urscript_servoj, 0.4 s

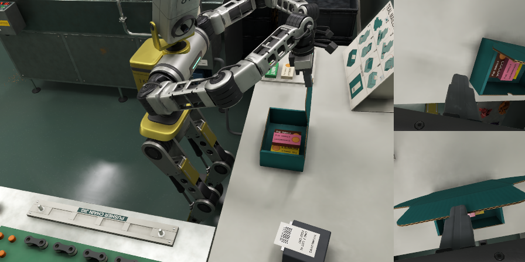R joints 115 13 -87 69 100 -98 53, 512 -32 310, 21 2 -98, 10 -100 0, 0. L joints 105 54 -95 97 -69 83 -131, 459 207 191, 3 -30 -95, 9 -95 30, 0. Torso joints 402. Base. Camera 605 -1016 1072, -33 63 -70, 92 36 -11
servoj([2.0001, 0.2187, -1.5254, 1.2125, 1.7529, -1.7118, 0.9201]) # right
rq_move(255) # right
servoj([1.8346, 0.9432, -1.6519, 1.7009, -1.2009, 1.4537, -2.2851]) # left
rq_move(255) # left
set_torso([0.402])
set_base([0.000, 0.000, 0.0000])

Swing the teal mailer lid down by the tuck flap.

servoj([1.9705, 0.3126, -1.5160, 1.4689, 1.7599, -1.6882, 1.0774]) # right
servoj([1.8360, 0.9414, -1.6511, 1.6971, -1.1993, 1.4565, -2.2861]) # left
set_torso([0.401])
set_base([0.000, 0.000, 0.0003])
